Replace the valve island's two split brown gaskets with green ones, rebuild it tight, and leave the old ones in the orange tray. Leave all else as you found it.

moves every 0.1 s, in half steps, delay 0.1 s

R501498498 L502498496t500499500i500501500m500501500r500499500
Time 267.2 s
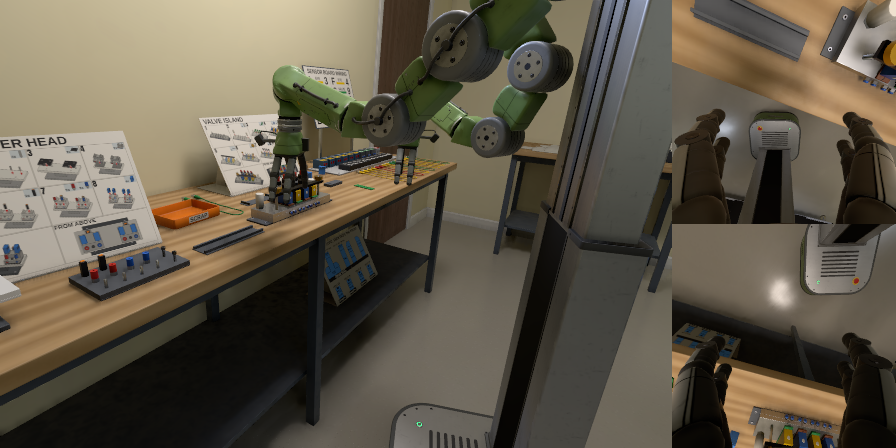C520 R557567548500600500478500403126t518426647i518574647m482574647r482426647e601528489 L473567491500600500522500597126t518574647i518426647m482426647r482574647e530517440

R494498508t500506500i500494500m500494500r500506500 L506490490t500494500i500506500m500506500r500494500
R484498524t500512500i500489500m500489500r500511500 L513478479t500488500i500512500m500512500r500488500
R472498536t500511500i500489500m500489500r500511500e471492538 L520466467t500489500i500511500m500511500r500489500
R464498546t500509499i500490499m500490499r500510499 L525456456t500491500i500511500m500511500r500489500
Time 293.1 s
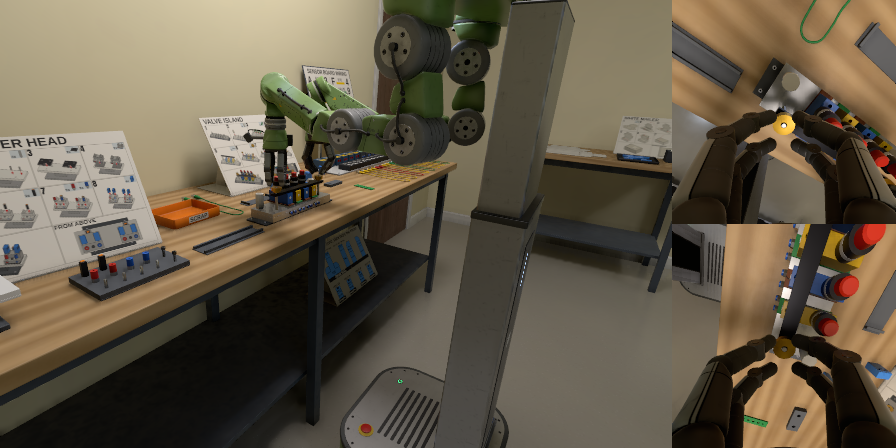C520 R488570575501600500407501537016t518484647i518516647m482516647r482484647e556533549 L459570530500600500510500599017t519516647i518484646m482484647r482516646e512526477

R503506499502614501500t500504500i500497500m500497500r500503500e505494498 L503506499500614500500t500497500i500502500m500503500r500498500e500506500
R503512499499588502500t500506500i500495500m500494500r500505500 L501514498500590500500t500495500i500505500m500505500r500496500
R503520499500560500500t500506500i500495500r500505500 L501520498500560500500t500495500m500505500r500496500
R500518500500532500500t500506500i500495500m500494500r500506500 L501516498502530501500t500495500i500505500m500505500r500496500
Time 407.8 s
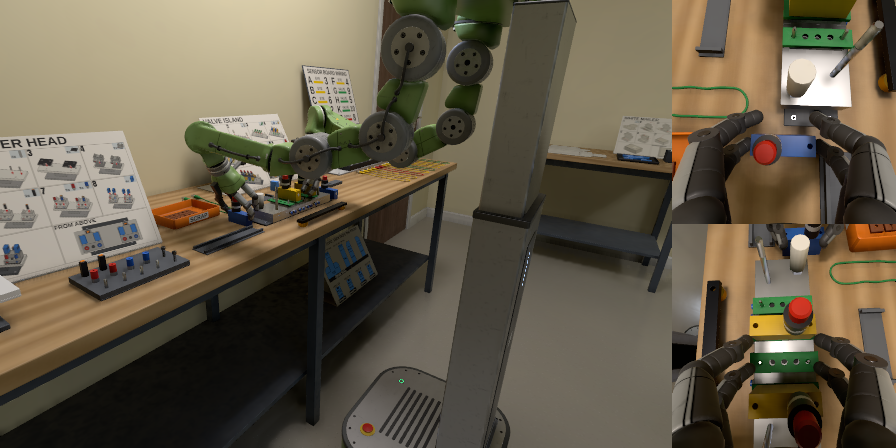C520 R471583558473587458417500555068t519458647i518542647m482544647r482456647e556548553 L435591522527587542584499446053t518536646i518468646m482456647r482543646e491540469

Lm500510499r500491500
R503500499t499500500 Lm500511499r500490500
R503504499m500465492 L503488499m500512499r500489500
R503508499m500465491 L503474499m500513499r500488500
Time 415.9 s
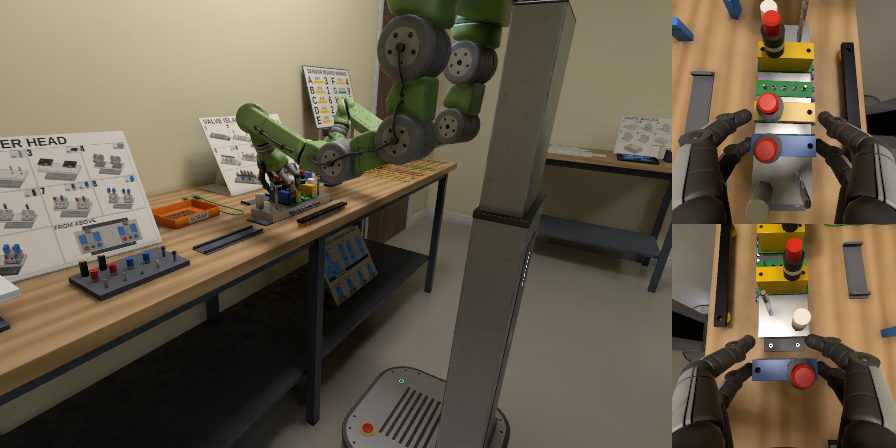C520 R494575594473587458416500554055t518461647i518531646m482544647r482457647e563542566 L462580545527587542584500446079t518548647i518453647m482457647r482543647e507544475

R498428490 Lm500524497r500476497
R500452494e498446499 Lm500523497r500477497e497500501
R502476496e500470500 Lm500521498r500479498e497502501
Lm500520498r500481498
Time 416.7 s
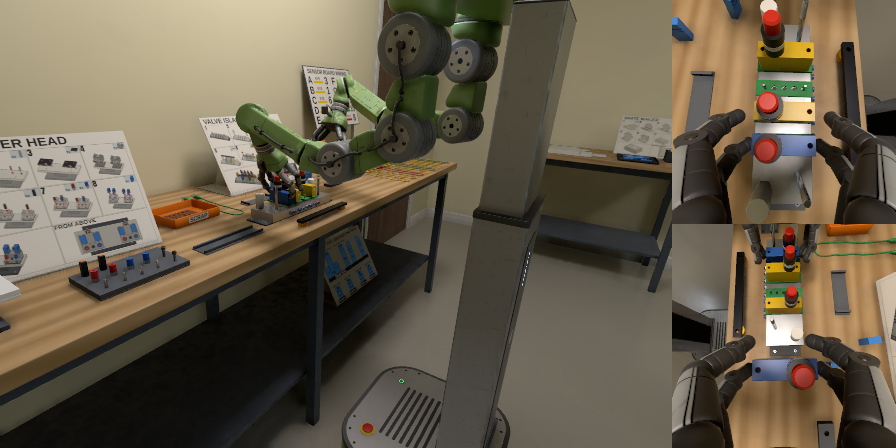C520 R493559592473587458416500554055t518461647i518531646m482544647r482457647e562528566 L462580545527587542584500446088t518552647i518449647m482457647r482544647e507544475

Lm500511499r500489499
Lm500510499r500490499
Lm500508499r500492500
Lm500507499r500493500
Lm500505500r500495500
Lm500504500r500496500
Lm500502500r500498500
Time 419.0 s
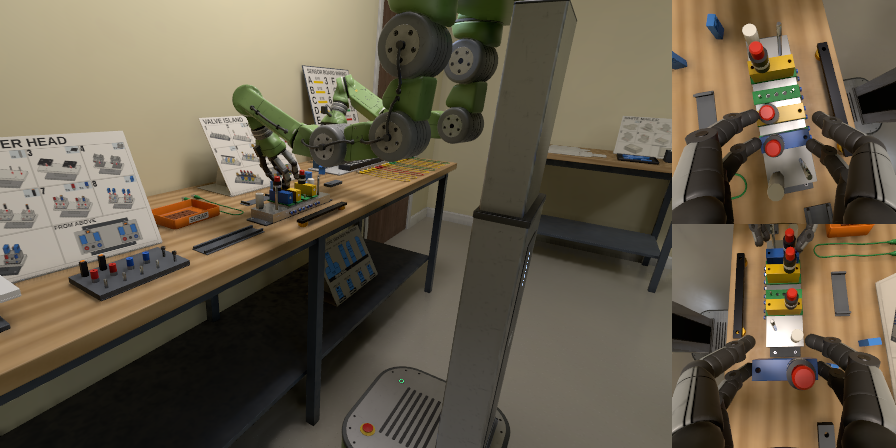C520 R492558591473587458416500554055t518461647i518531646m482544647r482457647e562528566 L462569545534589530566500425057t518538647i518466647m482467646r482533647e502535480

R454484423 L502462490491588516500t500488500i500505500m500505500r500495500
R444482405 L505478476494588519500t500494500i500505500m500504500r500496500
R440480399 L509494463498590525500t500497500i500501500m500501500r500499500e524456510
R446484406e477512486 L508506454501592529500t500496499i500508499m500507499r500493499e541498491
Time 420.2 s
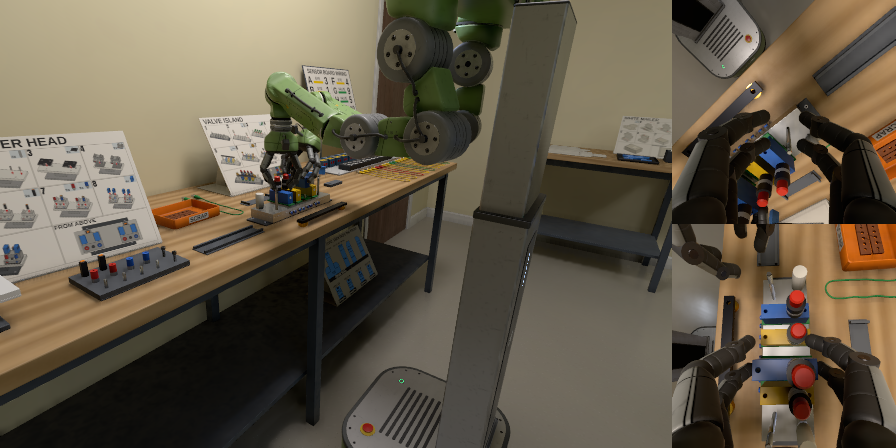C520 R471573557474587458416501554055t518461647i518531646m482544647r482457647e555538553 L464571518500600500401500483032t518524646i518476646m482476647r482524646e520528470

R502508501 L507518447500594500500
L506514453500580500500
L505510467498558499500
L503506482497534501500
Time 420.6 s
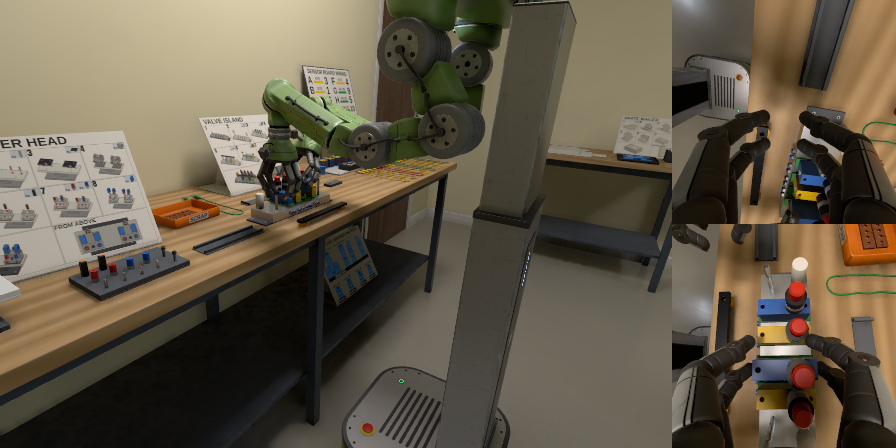C520 R471576557473587458416500554055t518461647i518531646m482544647r482457647e556540552 L465574507500600501411500546032t518524646i518476646m482476647r482524646e525532463

L501502492499516502500
L502500496500504500500
hold
hold
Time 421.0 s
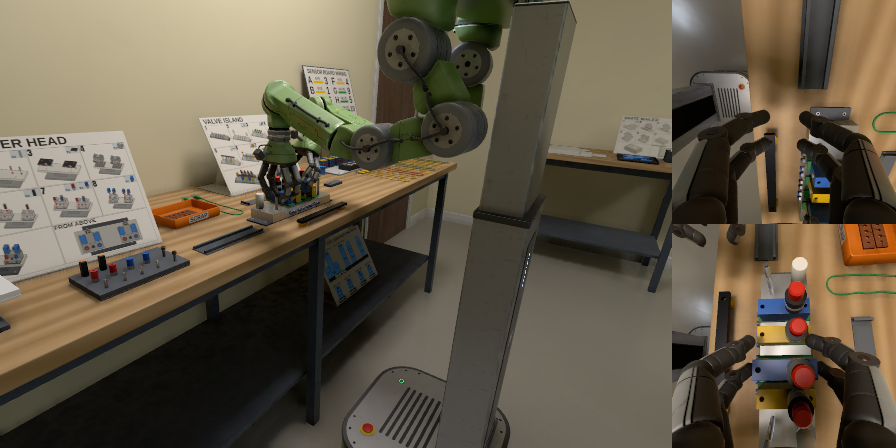C520 R471576557473587458416500554055t518461647i518531646m482544647r482457647e556540552 L465575506500600500417500555032t518524646i518476646m482476647r482524646e526532462

R502498496500498500500
R499500493500496500500
R498502495
R501506498
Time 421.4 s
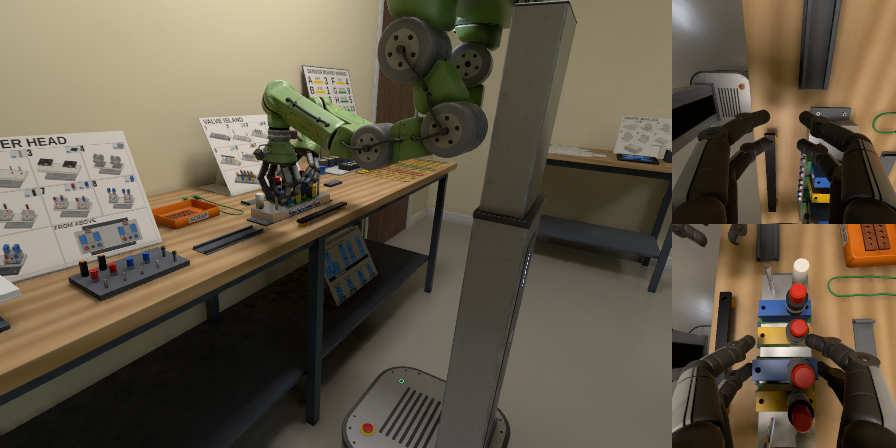C520 R470576557474586457415501553055t518461647i518532646m482544647r482457647e555539552 L465575506500600500416500555032t518524646i518476646m482476647r482524646e526532462

R503508499
R503508499
R503508499
R503508499
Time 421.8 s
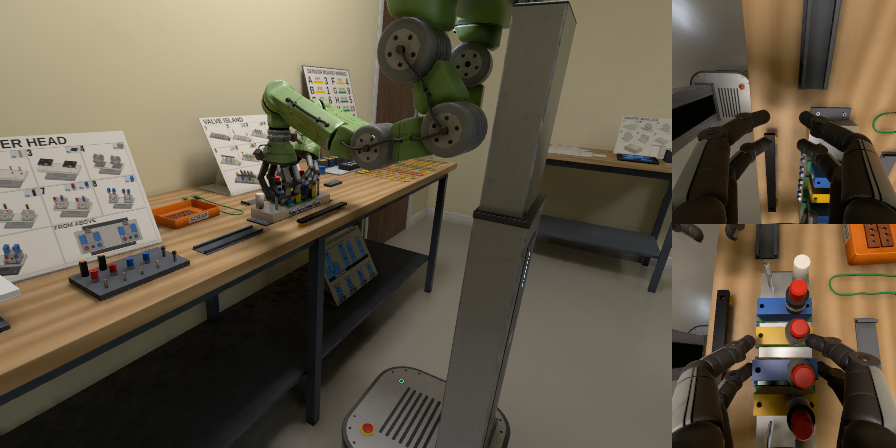C520 R470578557474586457415501553055t518461647i518532646m482544647r482457647e555540552 L465575506500600500416500555032t518524646i518476646m482476647r482524646e526532462

hold
R503500499e500508500
hold
hold
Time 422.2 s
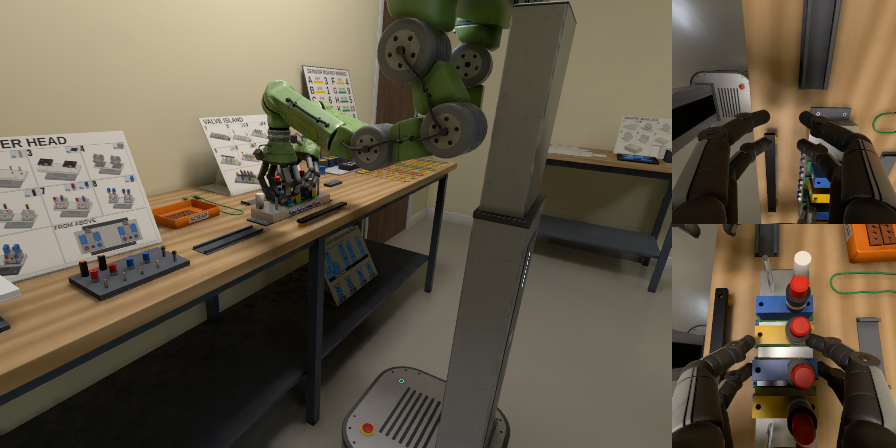C520 R470579557474586457415500553055t518461647i518532646m482544647r482457647e556541552 L465575506500600500416500555032t518524646i518476646m482476647r482524646e526533462

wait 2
R503500499
R503504499
R503504499
R503504499m500488499r500511499
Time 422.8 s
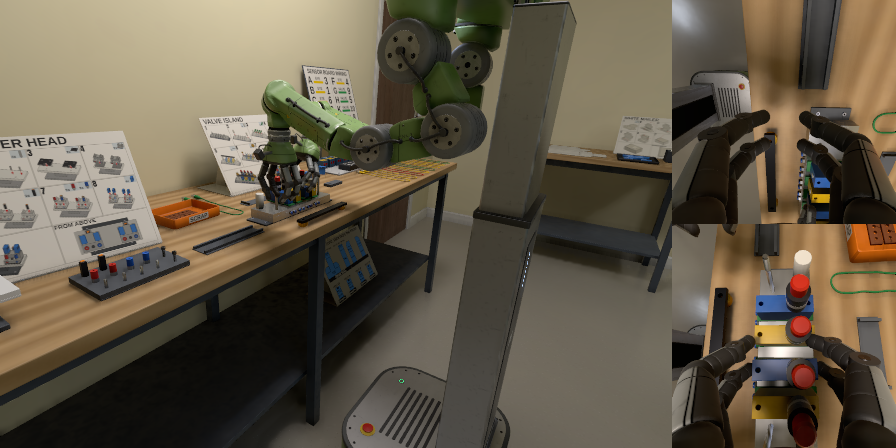C520 R470580557474586457415501553055t518461647i518532646m482544647r482457647e556542552 L465575506500600500416500555032t518524646i518476646m482476647r482524646e525533462

Rt500497500i500505501m500493500r500506500e497510501 Le497498501
Rt500491500i500513501m500501500r500498500
Rt500488500i500519501m500507500r500492500
Ri500518500m500507500r500491500
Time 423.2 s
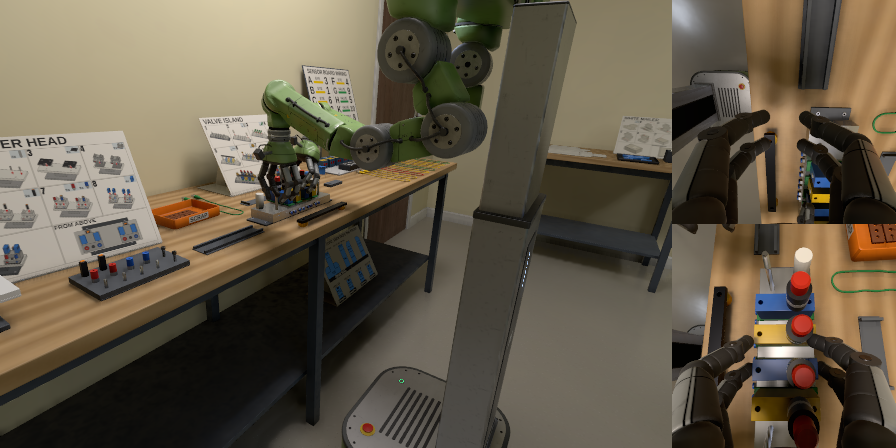C520 R470580557474586457415500553063t518457647i518536646m482545647r482456647e555543552 L465575506500600500416500555032t518524646i518476646m482476647r482524646e525533462

Ri500510500m500506500
Rr500497500
Rm500501500
hold
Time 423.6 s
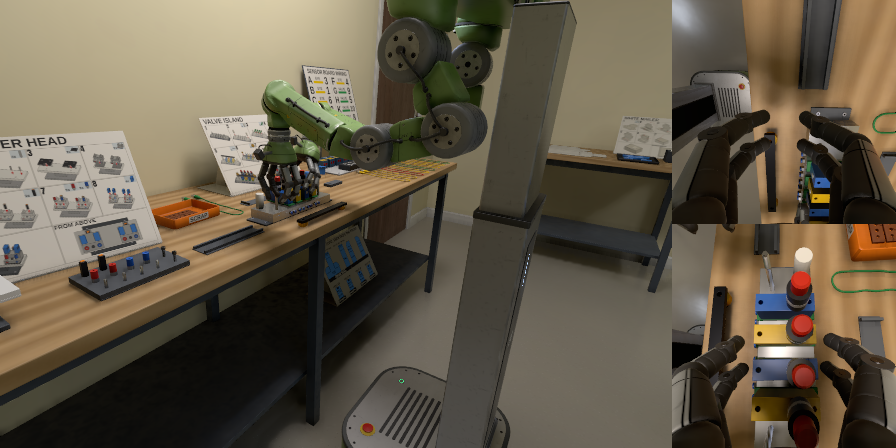C520 R470580557474587457415501553088t518448647i518553647m482552647r482448647e555543552 L465575506500600500416500555032t518524646i518476646m482476647r482524646e525533462

Ri500499500
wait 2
R501490498 L519508512
R501480498t500502500i500498500m500498500r500502500 L538516524
R503470499502498501500t500508500i500492500m500493500r500507500 L555526536
R503464499502494501500t500511500i500489500m500489500r500511500 L564530544500498500500
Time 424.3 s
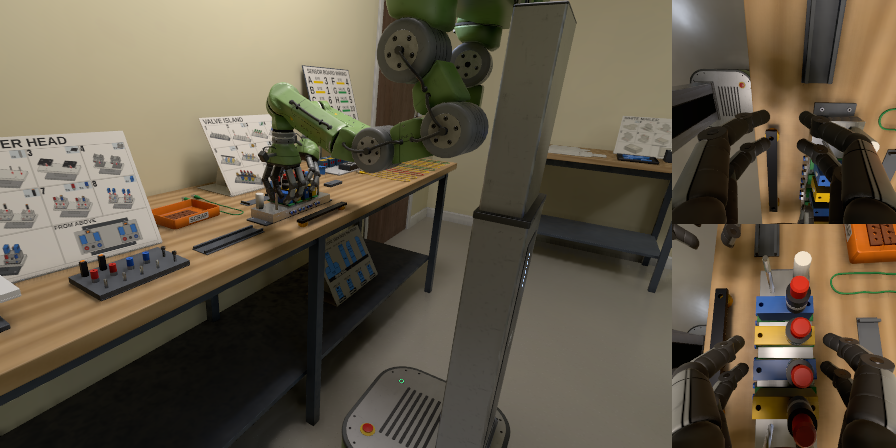C520 R470579556474587457415501553087t518449647i518552647m482552647r482448647e555543552 L468577508500600500416500555032t518524646i518476646m482476647r482524646e527534462

R502460501503476499500t500509500i500489500m500489500r500511500 L556528538
R499458502506454496500t500506500i500488500m500489500r500511500 L539518525
R496446500512430496500t500504500i500488500m500488500r500512500 L519510512e501528503
R494434498516414498500t500506500i500488500m500488500r500512500
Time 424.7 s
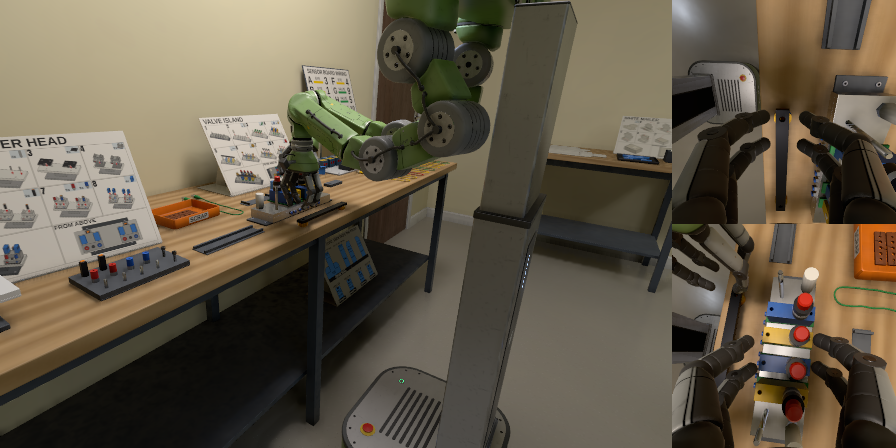C520 R471571557482588456407500536063t518460647i518539647m482540647r482460647e550535554 L480582516500600500416500554032t518524646i518476646m482476647r482524646e531539462

R500436496515412500500t500510500i500489500m500488500r500512500
R509450495517418501500t500512500i500494500m500494500r500506500 L503498497
R520472498518422503500t500502499i500497499m500497499r500503499e478438480
R530492500520422508500t500504499i500491498m500491498r500509498e499480476
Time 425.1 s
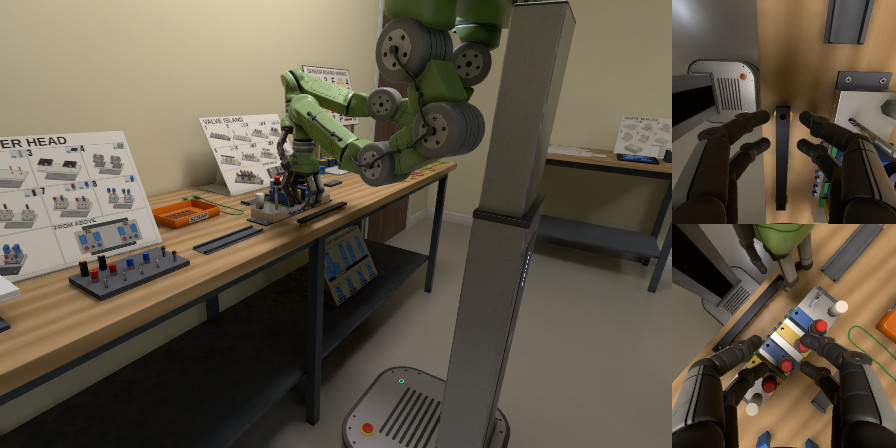C520 R471559557508593464403499476039t518471647i518526647m482526647r482474647e538512554 L480583517500600500416500554032t518524646i518476646m482476647r482524646e530541462

R541516500521418513500t500503500i500499500m500498500r500502500e526512468
R551534502521412517500t500502500i500498500m500498500r500502500e554536464
R559544503521406524500t500506499i500494498m500494498r500506498e577560465 Le497500503
R565546505517400527500t500502500i500502500m500502500r500498500
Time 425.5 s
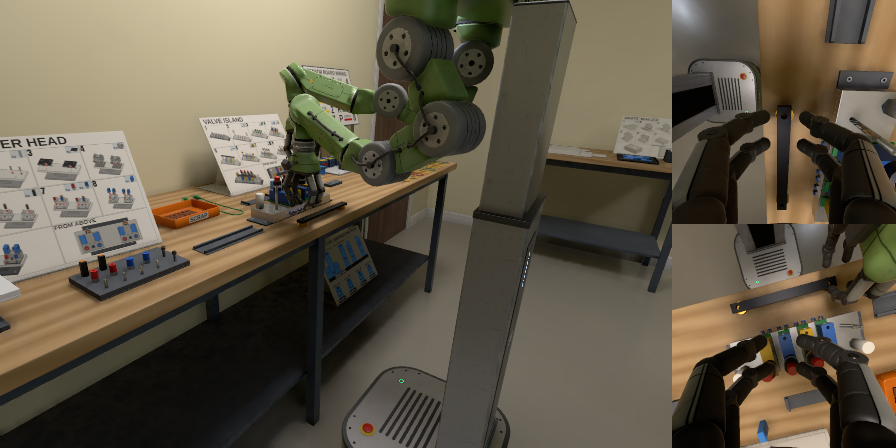C520 R479561557514598486434499425032t518474646i518522646m482522646r482478646e544512548 L480583516500600500416500554032t518524646i518476646m482476647r482524646e531541462

R568546504510396524500
R569546507504396517500
R569550507501394509500
R566550508499394502500
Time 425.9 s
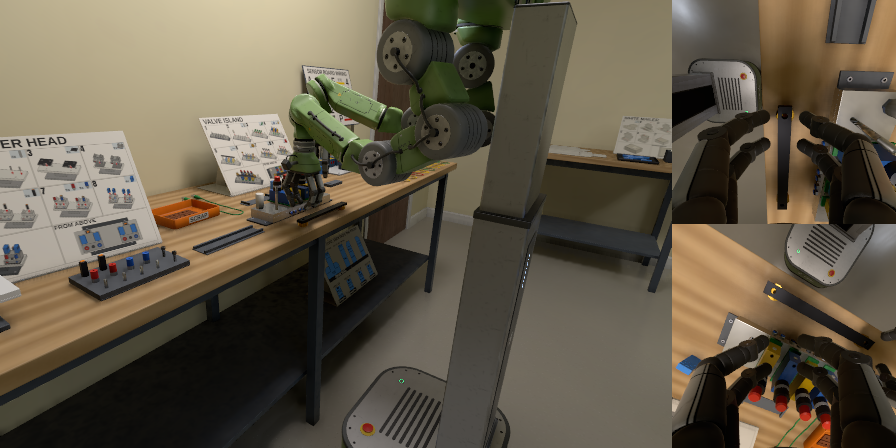C520 R492570559500600500504500400031t518476646i518523646m482523646r482477646e564527542 L480583516500600500416500554032t518524646i518476646m482476647r482524646e530541462

R562546506501398498500
R556542506501408498500
R544532503501430498500
R530518501501456498500
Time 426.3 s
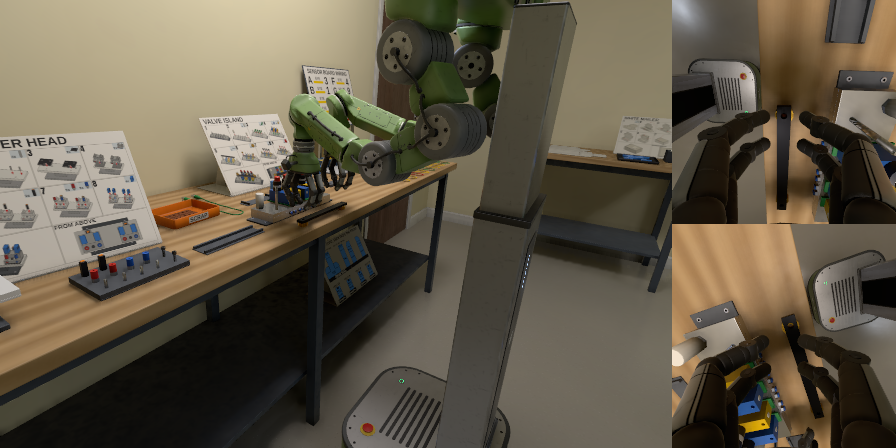C520 R505581561499600500571501430031t518476646i518524646m482524646r482476646e578534540 L480583517500600500416500554032t518524646i518476646m482476647r482524646e530541462

R513508499500478500500
hold
L500500500
hold
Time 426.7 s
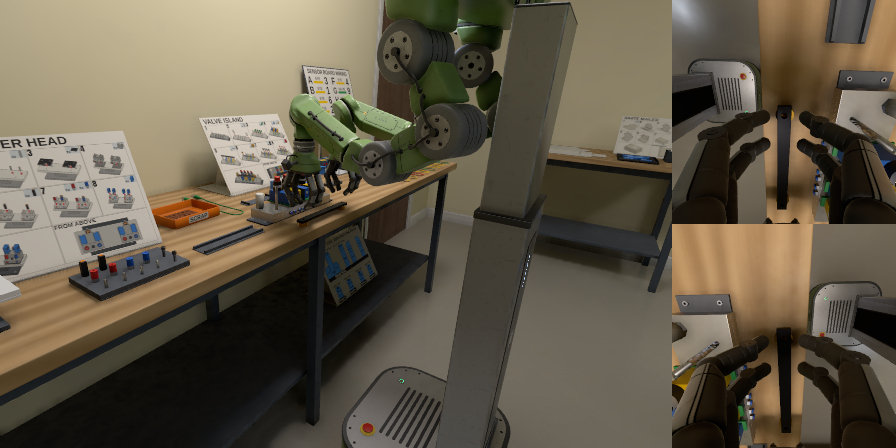C520 R509583561499600500584501446031t518476646i518524646m482524646r482476646e581535539 L480583516500600500416500554032t518524646i518476646m482476647r482524646e530541462

R503502499 L503502499
R504516500e497518501 L504514500e500500500
R504530502 L504530502
R502540501 L502542501
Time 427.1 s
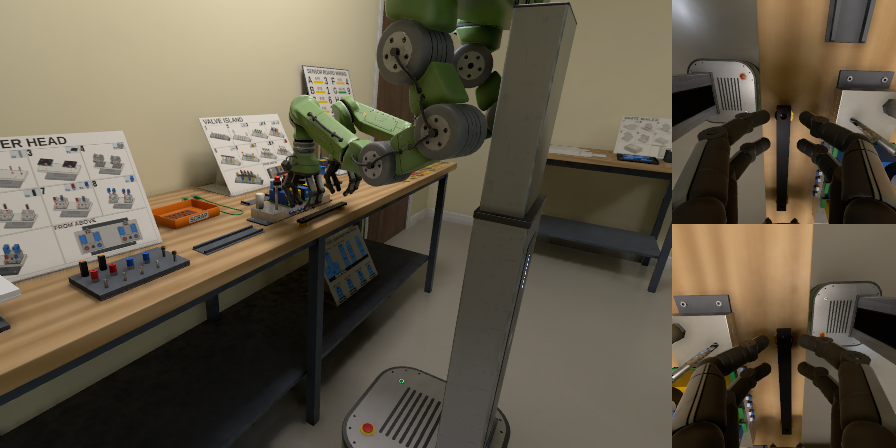C520 R509585561500600500584500446031t518476646i518524646m482524646r482476646e581536539 L480584517500600500416500554032t518524646i518476646m482476647r482524646e531541462

R502542501t500502500i500498500m500498500r500502500 L502542501t500498500i500502500m500503499r500498500
R503536499i500497500m500497500r500503500 L502534501i500504500m500505499r500497500
R503522499500500500500t500508498i500489497m500489497r500511497 L503522499t500492498i500512497m500512496r500489497
R501510498t500501500i500499500m500499500r500501500 L503512499t501500500i500501500m500501500r500500501
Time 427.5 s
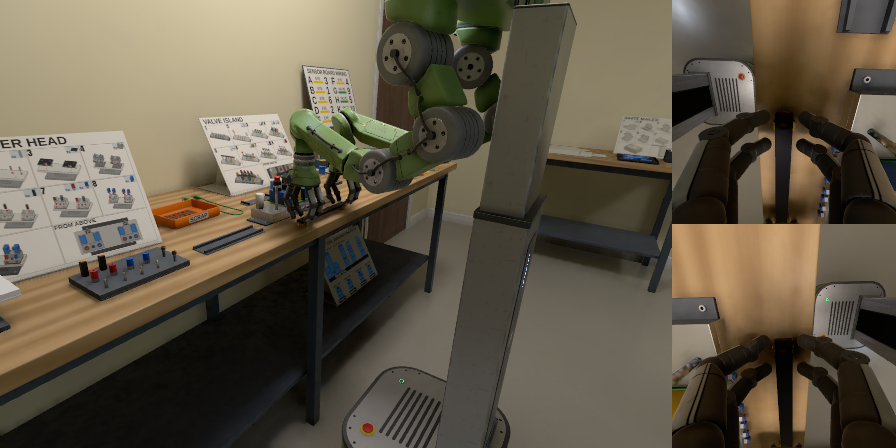C520 R509593562500600500584500446029t518478646i518522646m482522646r482478646e582541539 L480593517500600500416500554029t518523646i518478646m482478646r482523646e531546461

Rt500506499i500492498m500491498r500509498 L501502498t500494498i500507497m500507498r500493498
Rt500497501i500504502m500504502r500497502 Lt500502501i500496501m500495502r500503501
Rt500498501i500503501m500503501 Lt500500501i500497501m500497501r500502501
Rt500504499i500494498m500493498r500507498 Lt500497499i500506499m500506498r500494498
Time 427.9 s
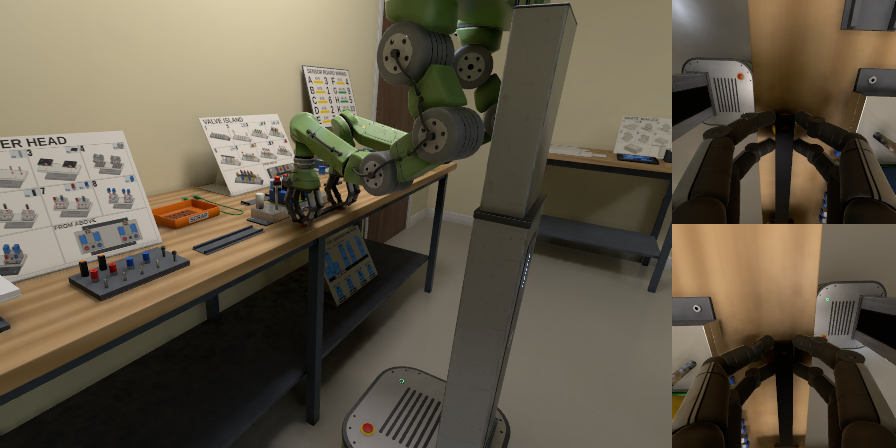C520 R509595562500600500584500446020t518482646i518518646m482518646r482482646e582542539 L480594517500600500416500554021t518519646i518483645m482483645r482519646e531547461

Rt500513495i500482493m500482493r500518493 Lt500489496i500517494m500517494r500483494
Rt500517493i500476490m500476490r500524489 Lt500484494i500524490m500524490r500476490
Ri500479491 Li500521491m500521491
Rm500479491
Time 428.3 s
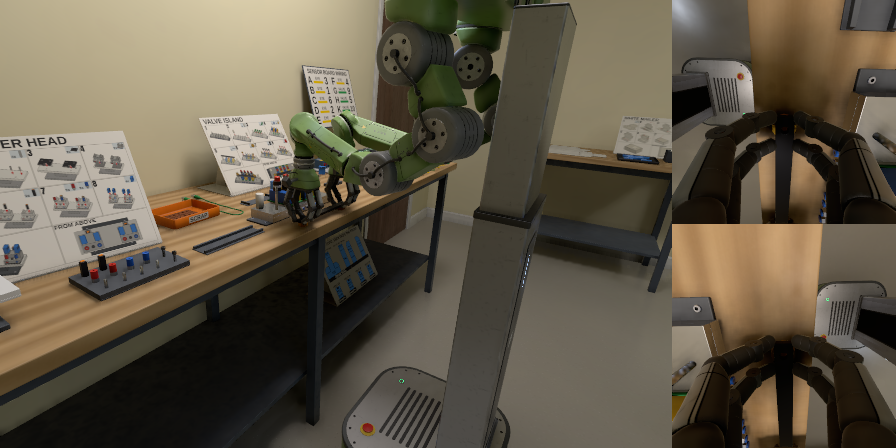C520 R509595562500600500584500446016t518484645i518516645m482516645r482483645e582542539 L480595517500600500416500554017t519517645i518485645m482485645r482517645e531547461

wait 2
R503490499 L503490499
R503476499 L502476501
R499458502t500512496i500483494m500483493r500518493e490494502 L499458502
R492440503t500509497i500487496m500486495r500515495e480492507 L492440503e488476514
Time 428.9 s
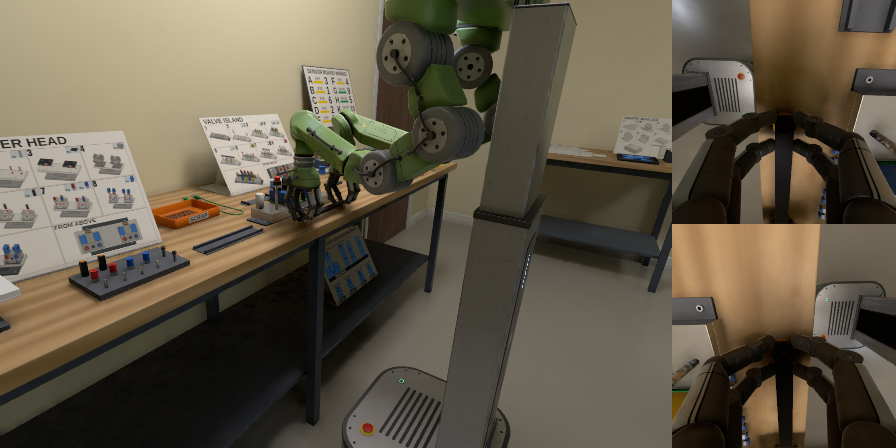C520 R509593562500600500584500446016t518484645i518516645m482516645r482483645e582541539 L480592517500600500416500554017t519517645i518485645m482484645r482517645e531546461

R478426512t500510496i500485494m500485494r500516493e460482514 L476426512e489484511
R460420523t500512495i500483493m500482493r500519492 L460420524
R452434528t500510496i500485494m500485494r500516493 L451434530
R452454528t500509496i500486494m500486494r500515494e467478512 L453452530e459452537
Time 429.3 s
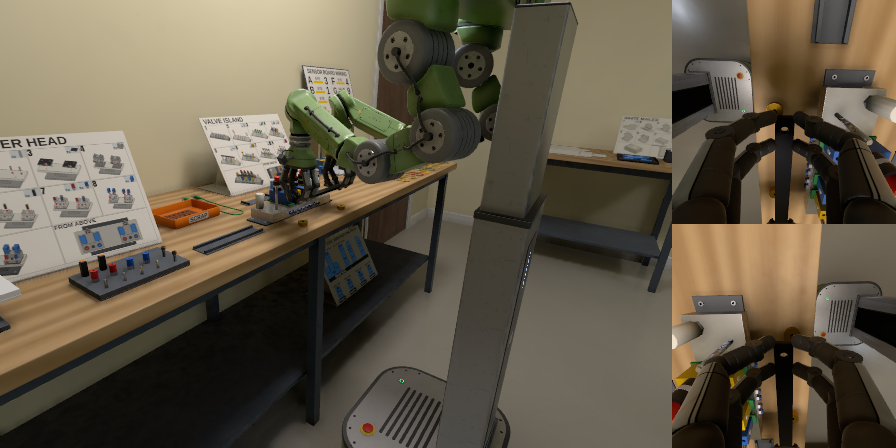C520 R504578564500600500584500446017t518484646i518516645m482516645r482483646e575537541 L476578520499600500416499554017t519517646i518485645m482484645r482517645e526539467

R460468523 L460470524500502500500
R469476517t500510496i500485494m500485494r500516493 L469476517
R472480516t500512495i500483493m500483493r500519492 L472480516
R472482516502502501500t500513495i500482492m500481492r500520491 L472484516
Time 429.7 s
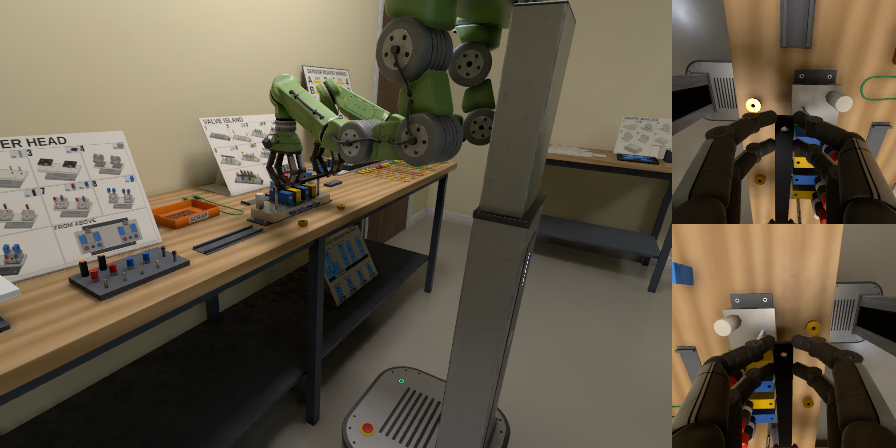C520 R496571569500600500584499446017t518483645i518516645m482516645r482483646e564531545 L467571525501600499416501555017t519517645i518485645m482484645r482517645e518531474

R472492516 L471492518
R474500515r500520492 L473500517
R485510509i500481492m500480492r500521491 L485510511
R497516503t500514494i500479491m500479491r500522490 L497516501
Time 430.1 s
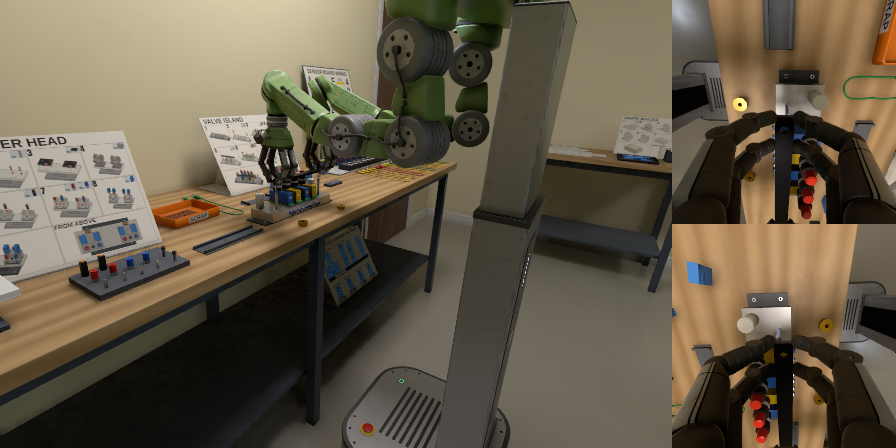C520 R489569573501600500584499445016t519484645i518516645m482516645r482483645e558529548 L459569529500600499416501555017t519517646i518485645m482484645r482517645e512529478

R503512497 L503510497
hold
Rt500509497i500487495m500486495r500515495
hold
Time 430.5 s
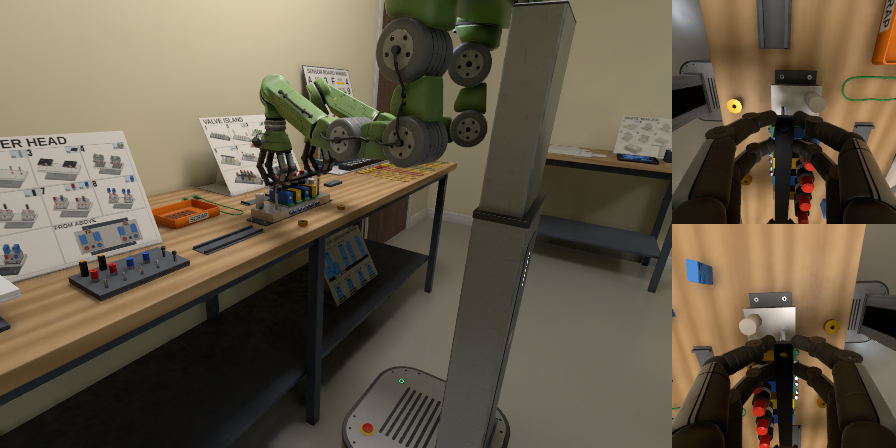C520 R488571574500600500584500445016t519484645i518516645m482516645r482483645e557531548 L459571530500600500416500555017t519517646i518485645m482484645r482517645e512531479

Rr500515494
hold
L504500500
R504500502500498500500
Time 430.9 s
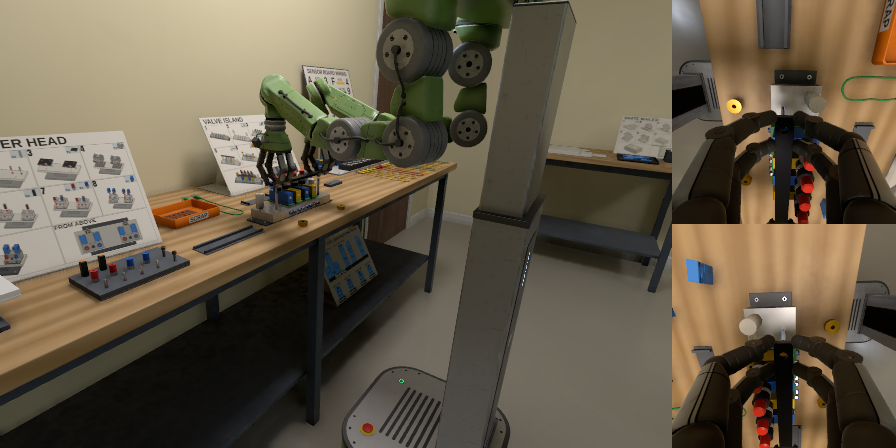C520 R488572574500600500584500445017t519483646i518516645m482516645r482483646e557531548 L459571530500600500416500555017t519517646i518485645m482484645r482517645e512531479

R504502502 L506500500
R502502501t500510496i500485494m500485494r500517493 L504502500
R501504498i500486495m500486495r500515494 L503504499
R501506498 L501506498
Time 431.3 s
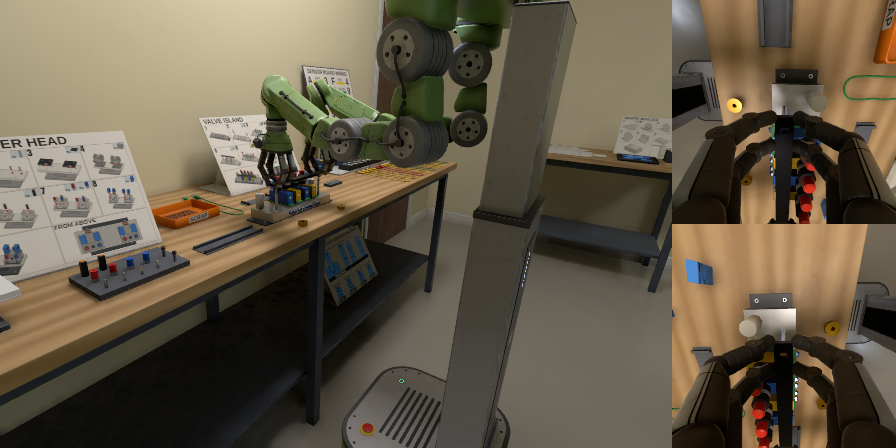C520 R488572574500600500584500446017t519483646i518516645m482516645r482483646e557531548 L459572530500600500416500555017t519517645i518484645m482485645r482517645e512532478

R501508498 L501508498
R503510499 L503510499
R503508499 L503508499
hold
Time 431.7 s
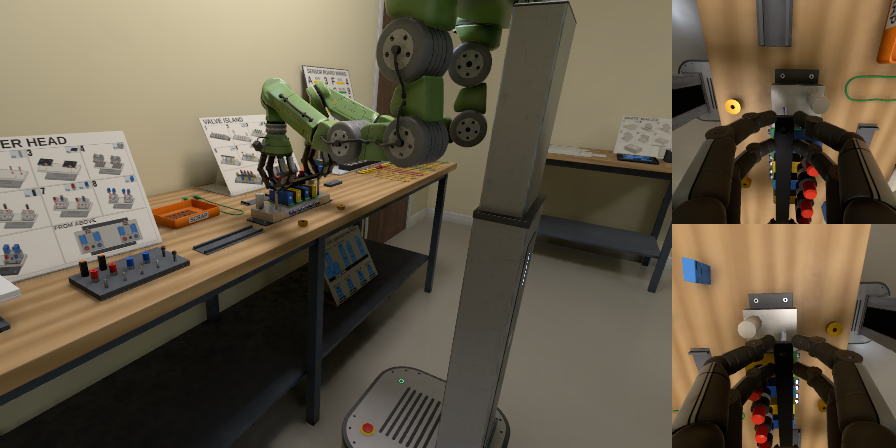C520 R488574574500600500584500446017t519483646i518516645m482516646r482483646e558532548 L459574530500600500416500555017t519517645i518484645m482485645r482517645e513533478

R501498498
hold
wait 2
R503506499 L503506499
R503512499 L503512499
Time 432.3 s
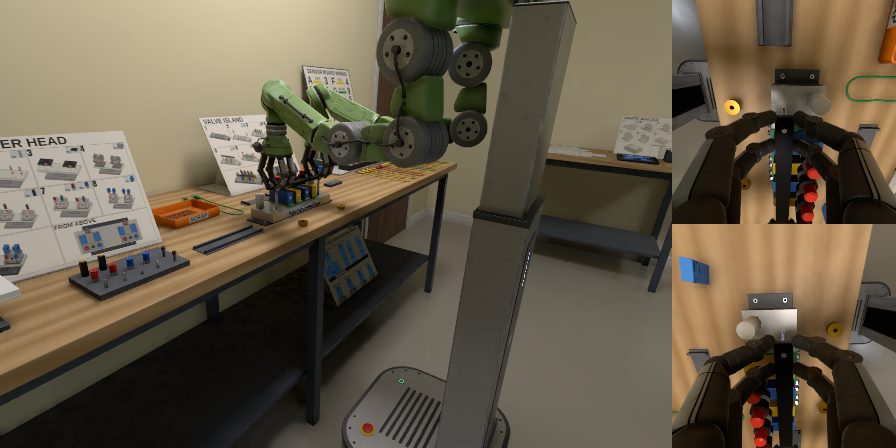C520 R488575574500600500584500446017t519483646i518516645m482516646r482483646e558533548 L459575530500600500416500555017t519517645i518484645m482485645r482517645e513533478

R501516498 L503516499
R501514498 L501514498
R501510498 L501510498
R503508499i501485494m501484494r501516494 L503506499
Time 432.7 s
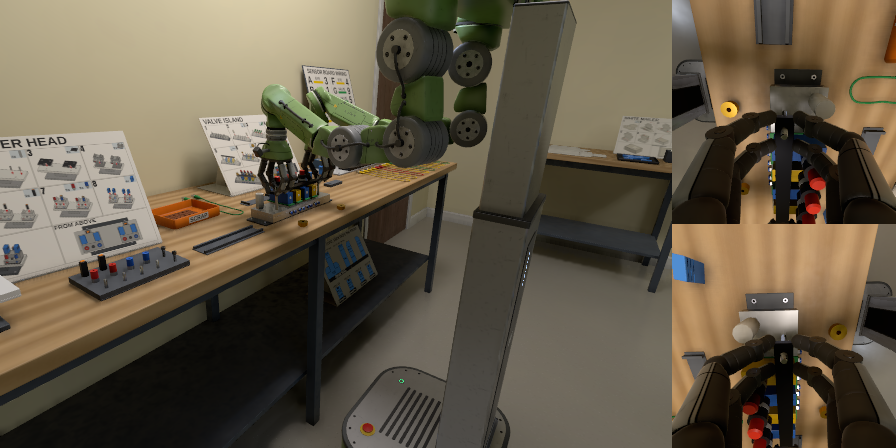C520 R488578574500600500584500446017t519483646i518516645m482516646r482483646e558535548 L459578530500600500416500555016t519517645i518484645m482484645r482517645e513535478

Rt499512495i501482492m501482492r501518492
Rt499513494i501480491m501480491r501521491
Rt500514494i501479491m501479491r501522491
Ri501479491m501479491r501521491
Ri501479491m501479491r501521491
R503502499 L502502501
R504498502 L504500502
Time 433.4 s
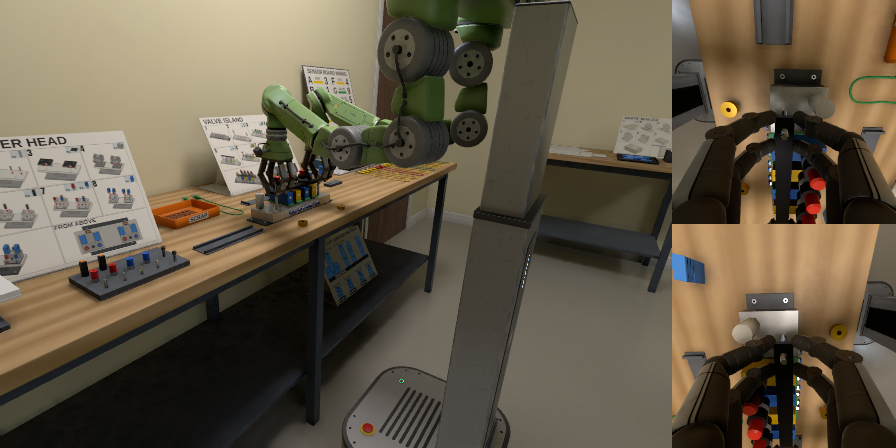C520 R488578574500600500584500446016t519484645i518516645m482516645r482484645e558535548 L459578530500600500416500555016t519517645i518484645m482485645r482517645e513536478

R503498499 L502500501
R502498496t499511496i501483493m501483493r501518493 L501496498
R500498494t499509497i501486495m501486495r501514495 L500496494
R500498494i501486495m501486495r501515495
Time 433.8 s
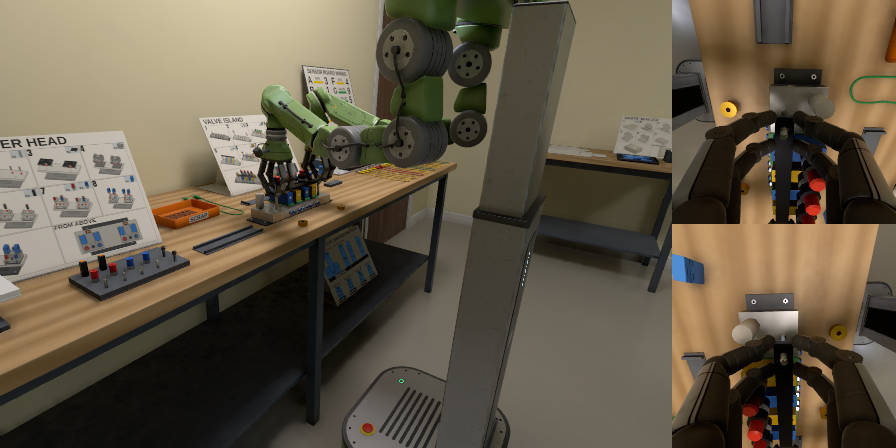C520 R488578574500600500584500446017t518483646i518516645m482516645r482483646e558535548 L459578530500600500416500555017t519517645i518484645m482484645r482517645e513536478

R502498496t500510496i501485494m501485494r501516494 L501498498
R503498499t500512495i501483492m501482492r501519492 L502498501
R500498500t500514494i501480491m501480491r501521491 L500498500
R497498501t500515494i501479491m501479491r501522490 L500498500
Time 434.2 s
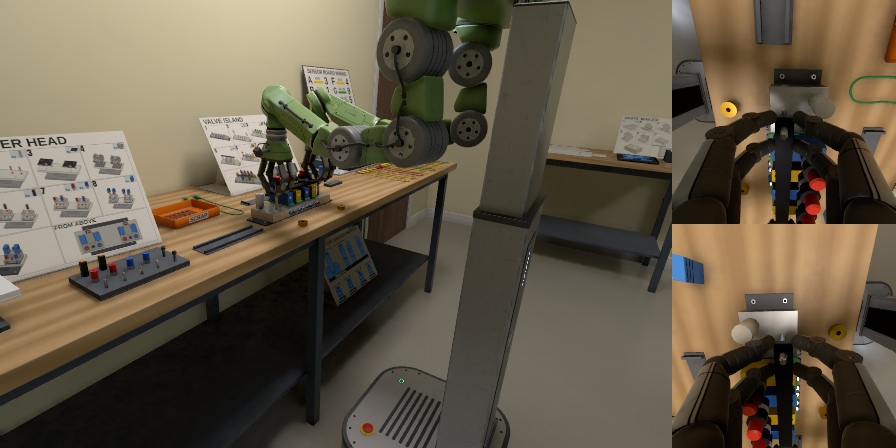C520 R488578574500600500584500446017t518483646i518516645m482516645r482483646e558535548 L459578530500600500416500555017t519517646i518484645m482484645r482517645e513536478

R501498498i501480491m501479491r501522490
R503498497t500514494i501479491m501479491 L503498499
R504500495 L503498497
L506498496
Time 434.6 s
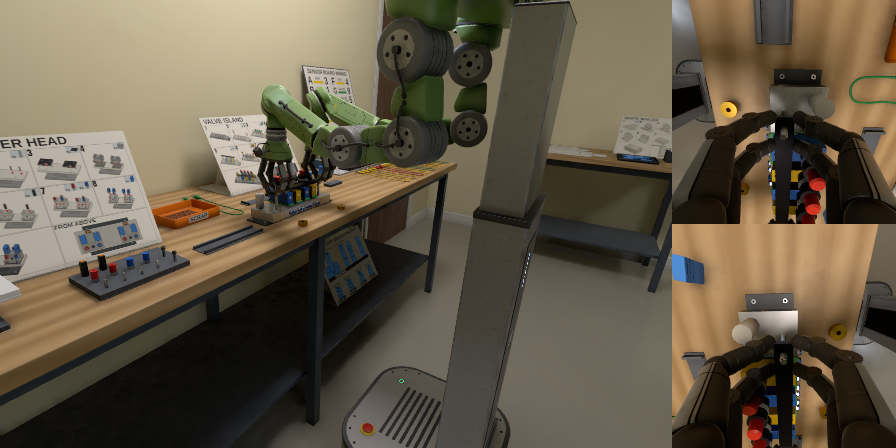C520 R488578574500600500584500446016t518484646i518516645m482516645r482483646e558535548 L459578530500600500416500555017t519517646i518484645m482484645r482517645e513535478

L503498497
R500498500 L500500500
R500502500 L500502500
R501504498 L501504498
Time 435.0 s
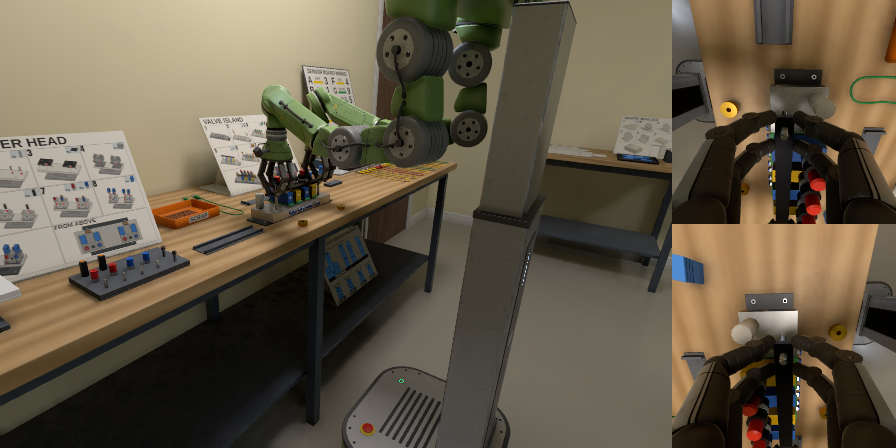C520 R488578574500600500584500446016t518484646i518516645m482516645r482483646e558535548 L459578530500600500416500555017t519517646i518484645m482484645r482517645e513536478

Rt500509497i501487495m501486495r501514495
Ri501487495m501486495r501514495
Rt500510496i501485494m501485494r501516494
Ri501485494m501485494r501516494
Ri501485494m501485494r501516494
Ri501485494m501485494r501516494
L501500498
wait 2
